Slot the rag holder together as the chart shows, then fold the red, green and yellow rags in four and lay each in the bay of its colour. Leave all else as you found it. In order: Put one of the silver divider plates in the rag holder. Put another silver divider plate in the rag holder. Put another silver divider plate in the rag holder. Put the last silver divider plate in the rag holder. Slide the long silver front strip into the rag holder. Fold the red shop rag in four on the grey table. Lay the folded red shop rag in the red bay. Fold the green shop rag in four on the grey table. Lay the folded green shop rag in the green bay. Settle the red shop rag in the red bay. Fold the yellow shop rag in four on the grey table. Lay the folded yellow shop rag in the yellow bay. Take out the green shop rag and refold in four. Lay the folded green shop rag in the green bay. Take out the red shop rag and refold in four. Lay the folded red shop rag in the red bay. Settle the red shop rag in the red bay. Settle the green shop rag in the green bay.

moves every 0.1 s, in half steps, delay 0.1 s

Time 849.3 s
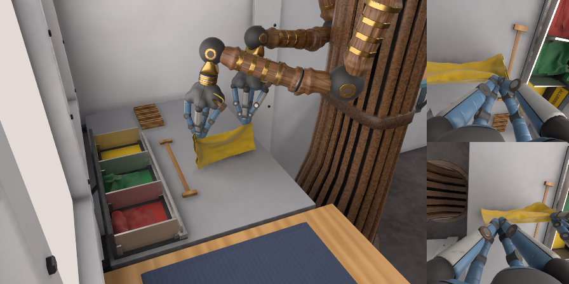C533 R530660539488595470406499534000t500493682i511501684m499507681r485503681e623604619 L487660518481598493468487406000t500508681i510500684m498493681r485497681e601612506

R487552545490508492500e513492505 L476550560495510503500
R477564569489504495500e516492506 L473560574496504501500
R474564579489500495500 L472562580496500498500e460486551
R473562584488498493500 L470562581494498492500
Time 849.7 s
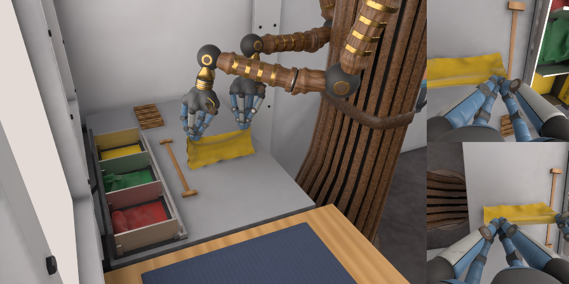C533 R526671549491593465408507540000t500493682i511501684m499507681r485503681e626603620 L481671531479597490460482410000t500508681i510499684m498493681r485497681e595609513

R473560584490498492500t500518490i473499485m501480488r521497487 L470558584491498487500
R473554577491498494500t500517491i475499487m501482490r519497489 L470550576488498486500
R475548570493498493500t500518490i473499485m501480488r521497487 L472542570487498487500
R480538562494498492500t500519490i471499484m501478487r523497487 L478536561486498490500
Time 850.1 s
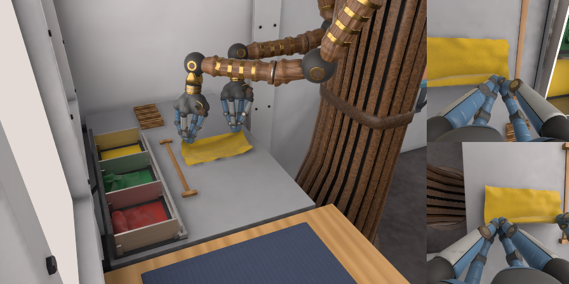C533 R520684566497590457408515537000t500493682i512501684m499507681r485503681e621605620 L474684548489598482460480411000t500508681i511499684m498493681r485497681e577600529

R485530552495498493500t500518491i473499486m501481489r520497488 L482528551488498493500
R489520537498500497500t500513493i480499490m501487493r515497492 L487518538491500497500
R496512522501500497500t500512494i482499491m501489494r513497493 L493508524493500497500
R500506510 L500504510497500499500
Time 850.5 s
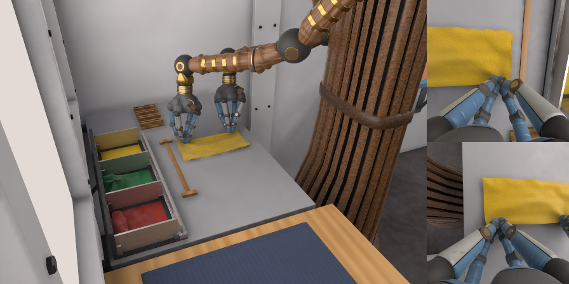C533 R517690576502589454409521536000t500493683i511501684m498507681r485503681e617606620 L470690558495596473459474413000t500508681i510500684m498494681r485497681e563589537

hold
Rt500514493i480499490m502486493r515498492 L504500499
Rt500515492i478499489m502484491r517498490
R502498499t500517492i476499488m502483490r519498490
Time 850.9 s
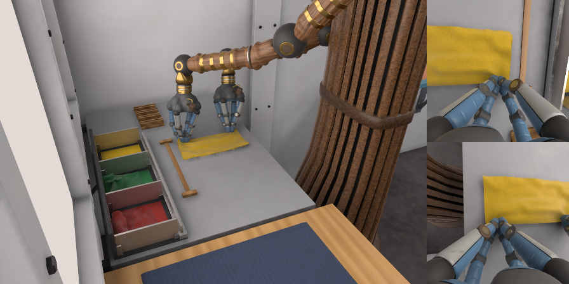C533 R516690577502589454409521536000t500492683i511501684m498507681r485502681e616607620 L470690559495596472459473413000t500508681i510499684m498494681r485498681e563588538

hold
R502500499
Rm502482490
hold
Rt500512494i481499490m502487492r515497491 Lt500487491i477501487m502516489r519502488
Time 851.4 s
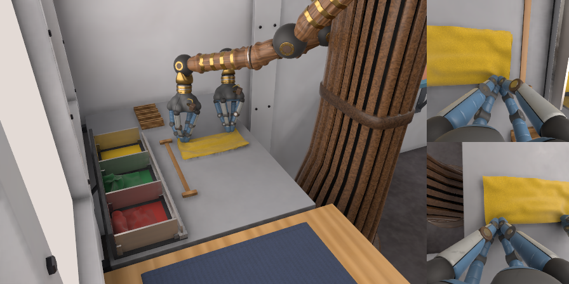C533 R516690577502589454409521536000t500493683i511501684m498507681r485503681e616607620 L470690559495596473459473413000t500508681i510499684m498494681r485498681e563589538

Rt500500497i495499495m502502497r505497495 Lt500502497i493501493m502498497r507502493
Rt500488497i506499496m502513498r495498498 Lt500509497i508500495m502487498r496502497
Rt500486496i509499494m501519500r493498498 Lt500514499i508500494m501480502r493502499
Rt500484498i511499497m501516500r492498499 Lt500514499i515500496m501485500r491502500
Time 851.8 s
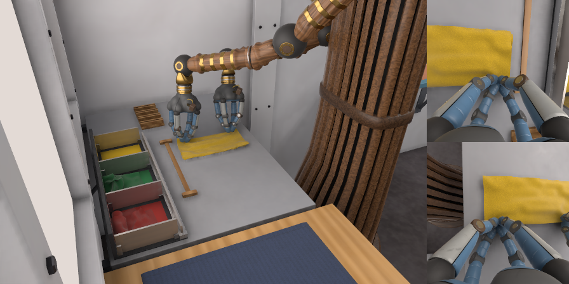C533 R516691577502589454409521536012t500484680i514500680m500515679r482501679e616607620 L470691559495596473459473413012t500516678i514500679m500485679r482499678e563589538

Rt500492499i509500499m500508500r495499500 Lt500508501i510500500r494501501
Rt500498500 Lt500502500i505500501r498500500
Rt500501500i503500500r498500501 Lt500501501i502500501m500497500r498500501
R502494503500498500500t500495500i507500500m500506500r493500501 L500492500500498500500t500506500i507500500m500492500r493500500
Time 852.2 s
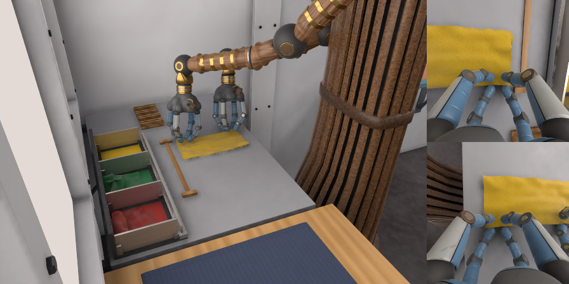C533 R516691577502589454409521536027t500477679i523500679m500523679r477500678e616607620 L470691559495596473459473413028t500524679i524500679m500477679r477500679e563589537

R501486512501496502500t500488500i512500500m500512500r486500501 L498484501501496502500t500512500i512500500m500487500r487500500
R497470524501492504500t500484500i516500500m500516500r483500500 L495470503501490502500t500516500i517500500m500484500r483500500
R496454537500486507500t500482500i519500500m500518500r482500500 L495456503502484503500t500518500i518500500m500482500r481500500
R493454532503480512500t500484500i517500500m500517500r484500500 L499454496508478502500t500515500i516500500m500484500r484500500
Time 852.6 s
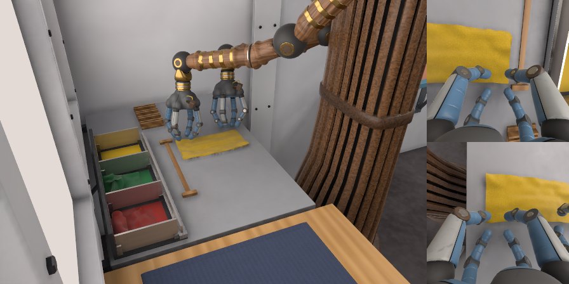C533 R515684582502589455406518530058t500460679i538500679m500538679r461500679e617606621 L468684560496596474466474410060t500541679i539500678m500461679r460500679e564589538

R489466520506478515500t500490500 L512468482515474497500r490500500
R488478508506478520500 L520478472520472494500
R489484498507476522500 L523486467522472493500
R491490497507476522500 L525490466524472493500
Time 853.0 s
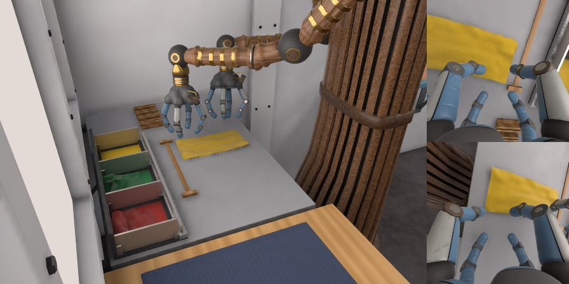C533 R512679585497591459401503513079t500451679i549500679m500549679r451500679e618606624 L472679556503599487485487402080t500550679i550500679m500450679r451500679e568594534

R491490497507478522500 L526490468524474493500
R491490497506480520500 L526490468522474493500
R489490495506478520500 L526490470522474493500
R488490496506478523500 L526492468523472491500
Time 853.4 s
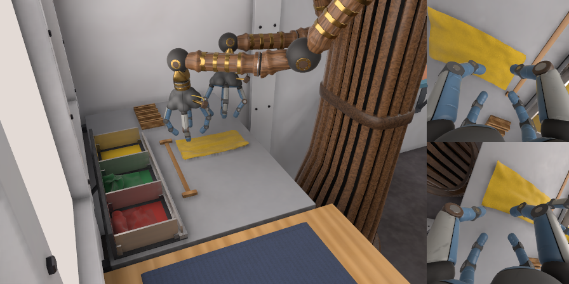C533 R509677585490592462401487496079t500451679i549500679m500550679r450500679e619604627 L477677550508600505505505400080t500550679i550500679m500450679r451500679e574599528

R491490497506478523500 L526490468523472491500
R491492497506478520500 L527490469523474491500e520514484
R489492495505478518500 L527492472523474494500
R488492493501474516500 L524494479521472495500
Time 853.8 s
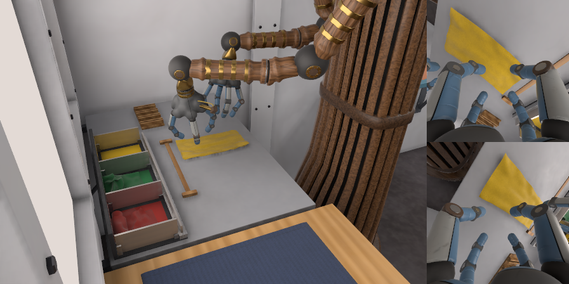C533 R506676584482591463406473478080t500450679i549500679m500550679r450500679e621603630 L483675544510596525526521406080t500550679i550500679m500450679r451500679e580603523

R489494491498472511500 L525496483518470495500
R488496489495470506500 L522498490518468498500
R487498487494468502500 L521500495516468499500
R488500486493468500500 L522500500513468498500
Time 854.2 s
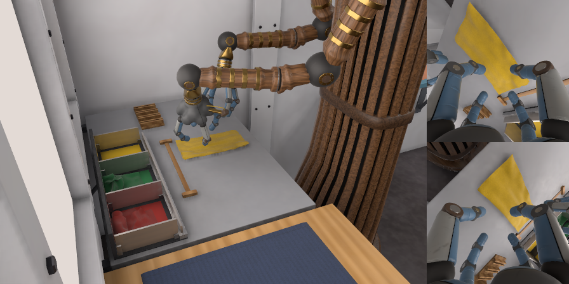C533 R503675582487589457415467458080t500450679i549500679m500550679r450500679e615605632 L487675542504592538548532418080t500550679i550500679m500450679r451500679e589607518

R487500485492466498500 L520500501513466498500
R487500485491466497500 L520500501514466500500
R487498485491466497500 L523500501514468500500
R487498485491466497500 L523500501514468500500
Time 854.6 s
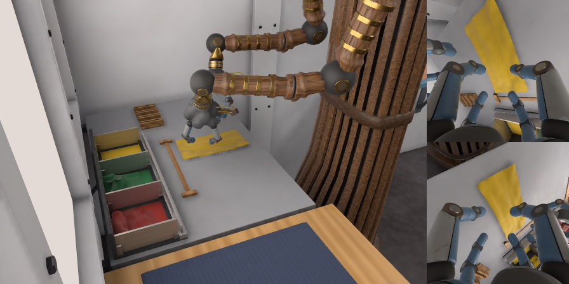C533 R500675578500586449428464440080t500450679i549500679m500550679r450500679e603609630 L491675543493588546567538437080t500550679i550500679m500450679r451500679e600611510

R487500485491466497500 L520500501516468501500
R486500483492466498500 L520500501516466501500
R486500483493466497500 L521500503514466500500
R489500483493466497500 L521500503514468500500
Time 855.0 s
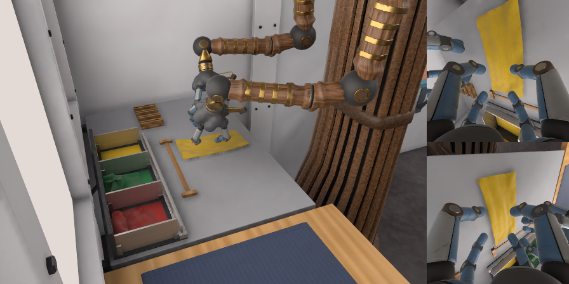C533 R498675575516582445445461426080t500450679i549500679m500550679r450500679e590612624 L494675544481584551581543460080t500550679i550500679m500450679r451500679e611613496

R486500483492466498500 L521500503514468500500e544498419
R486500483491466497500 L521500503516466501500e542494420
R488500482492466496500 L522502504516468501500e540492431
R491506477493470497500 L518510509513472501500
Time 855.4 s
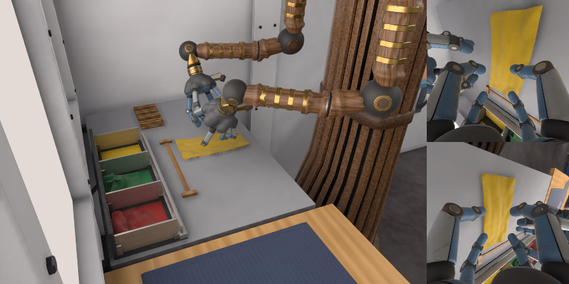C533 R495675571532577445465456417080t500450679i549500679m500550679r450500679e576613615 L498675545467578553588546486080t500550679i550500679m500450679r451500679e621612480

R499516470494476499500 L510518522510476500500
R504522471497484499500 L504522527507484500500
R507520476 L500520524
R507512485 L499512516501500502500
